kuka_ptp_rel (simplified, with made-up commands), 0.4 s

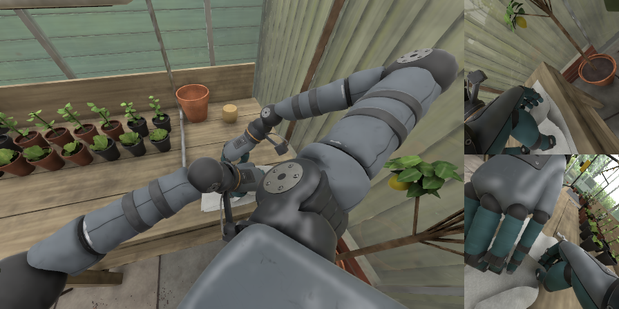R joints 46 120 -80 124 140 -35 -81, 245 -338 14, 1 1 -100, 64 77 2, 0, tips 17 44 121, 21 60 124, 4 58 124, -12 57 121, -27 59 109. L joints 80 -21 -91 96 77 -54 -19, 167 -270 44, 20 -16 -97, 66 75 1, 72, tips 15 -3 124, 21 -91 125, 4 -91 125, -13 -91 122, -28 -92 108. Torso joints 690. Camera 92 -69 467, 34 -55 -77, -85 -52 0

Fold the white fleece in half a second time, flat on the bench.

R: SET_thumb({thumb_x 0.2, thumb_y 1.2, thumb_z -0.5})
R: SET_index({index_x 0.2, index_y -1.0, index_z -0.7})
R: SET_middle({middle_x 0.8, middle_y -1.3, middle_z 0.2})
R: SET_ring({ring_x 0.0, ring_y -1.1, ring_z 0.0})
R: SET_little({little_x -0.1, little_y -1.0, little_z 0.0})
L: PTP_REL {A1 -0.20, A2 -0.03, A3 -0.26, A4 -0.24, A5 -0.65, A6 0.45, A7 0.10}
L: GRIP(65.1)
L: SET_thumb({thumb_x -0.1, thumb_y -4.6, thumb_z 0.0})
L: SET_index({index_x 0.1, index_y 5.1, index_z 0.0})
L: SET_middle({middle_x -0.4, middle_y 4.8, middle_z 0.2})
L: SET_ring({ring_x -0.2, ring_y 3.0, ring_z 0.1})
L: SET_little({little_x -0.1, little_y 4.6, little_z 1.0})
